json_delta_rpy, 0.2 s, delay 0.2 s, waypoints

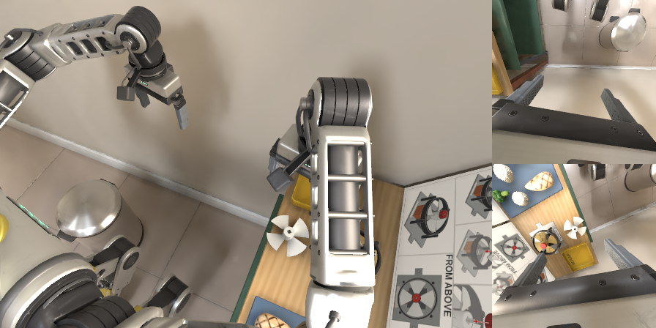R 408 -348 292, 0 0 -100, 0 100 0, 110. L 440 26 226, 0 0 -100, 0 100 0, 110. Base. Camera 144 -391 749, 46 29 -84, 56 -83 2

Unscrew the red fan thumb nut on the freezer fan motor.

{"right": {"position": {"x": -0.6, "y": -0.1, "z": 0.3}, "rotation": {"roll": 0.0, "pitch": -0.1, "yaw": 0.0}}, "left": {"position": {"x": -0.7, "y": -0.3, "z": 0.3}, "rotation": {"roll": 0.1, "pitch": 0.0, "yaw": 0.0}}, "base": {"forward": 3.3, "left": 0.2, "turn_left": 9.9}}
